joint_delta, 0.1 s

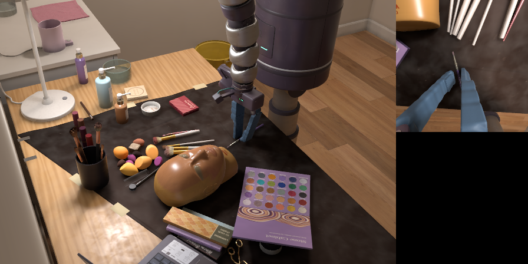R joints -37 23 10 31 23 -6 162, 328 191 15, 0 -1 -100, 25 -97 1, 20. Torso joints 346. Camera 993 1211 957, -36 -71 -61, -89 45 0

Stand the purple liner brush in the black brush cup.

R475502477497462505468500 T501
